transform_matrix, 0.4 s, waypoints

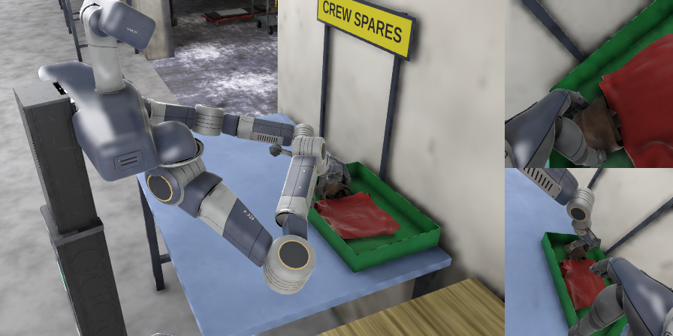R 500 -185 982, 8 4 -100, 85 52 9, 96, tips 15 -12 123, 21 106 124, 4 106 125, -13 107 122, -28 101 104. L 699 -23 831, 0 0 -100, -99 16 0, 76, tips 15 0 124, 21 -92 125, 4 -91 125, -12 -91 122, -27 -91 109. Base. Camera -226 -1043 1724, 44 74 -51, 85 -53 -2
right matrix: -0.518 0.852 0.077 0.500 0.855 0.516 0.045 -0.185 -0.002 0.089 -0.996 0.982; gripper: 0.096; thumb: 0.015 -0.012 0.123; index: 0.021 0.106 0.124; middle: 0.004 0.106 0.125; ring: -0.013 0.107 0.122; little: -0.028 0.101 0.104
left matrix: -0.163 -0.987 0.001 0.699 -0.987 0.163 0.001 -0.023 -0.001 -0.001 -1.000 0.831; gripper: 0.076; thumb: 0.015 0.000 0.124; index: 0.021 -0.092 0.125; middle: 0.004 -0.091 0.125; ring: -0.012 -0.091 0.122; little: -0.027 -0.091 0.109
base: 0.000 0.000 0.000

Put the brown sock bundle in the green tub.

right matrix: -0.518 0.852 0.077 0.500 0.855 0.516 0.044 -0.185 -0.003 0.089 -0.996 0.982; thumb: 0.015 -0.012 0.124; middle: 0.004 0.106 0.126; little: -0.028 0.104 0.103
left matrix: -0.163 -0.987 0.001 0.700 -0.987 0.163 0.000 -0.022 -0.001 -0.001 -1.000 0.832; gripper: 0.073; thumb: 0.015 -0.002 0.124; index: 0.021 -0.091 0.125; ring: -0.012 -0.092 0.122; little: -0.028 -0.093 0.108
